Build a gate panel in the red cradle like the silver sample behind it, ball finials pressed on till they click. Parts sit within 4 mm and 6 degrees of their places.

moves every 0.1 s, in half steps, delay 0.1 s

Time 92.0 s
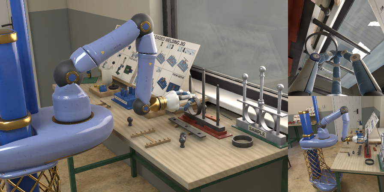C518 R544645688588505548505400502000t500491646i506504645m495505645e491561662

R510502505
R506504505
R502504501
hold
hold
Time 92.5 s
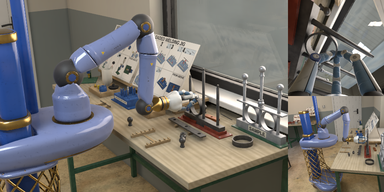C518 R545646689588505548505400502000t500491646i506504645m495505645e492562663

R500500500
hold
Rt500516491i482489487m517489487
Rt500506497i494496496m506496496
Rt500499500i501500500m499500500
R498500499t500499500i501501500m499501500
Rt500498500i501501500m499501500
Rt500498499i501501499m498501499
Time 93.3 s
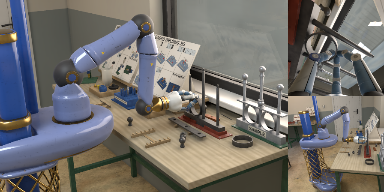C518 R545646689588505548505400502005t500488647i508506646m494507646e492562663

R498500499t500495500i505502500m495502500
R495500497t500491500i509504501m490504501
R490500495i509504501m490503501
R480498489
R470498482
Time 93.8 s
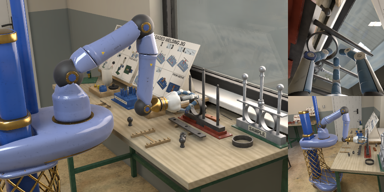C518 R543646688588505548505400502024t500479647i517510646m484510646e492562663

R465500479m498501501
R464500477
R464500469502500501500
R465500460506502507500
R486502452511506516500
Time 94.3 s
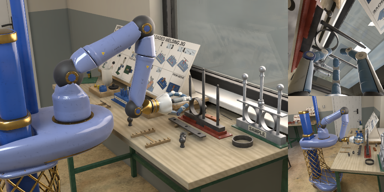C518 R533646680588507548508400500026t500479647i518511646m482511647e493563661

R512500448514510527500
R539498441518516540500
R555492433519524551500
R560484428517532558500
R556476427512538561500
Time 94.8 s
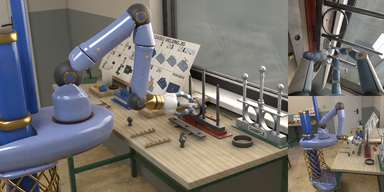C518 R543646664588533535541411480026t500479647i518511646m482511647e485544646

R557472427510540562500
R560472430508542560500
R567474432505542559500
R572476433504540557500
R574480434506538555500
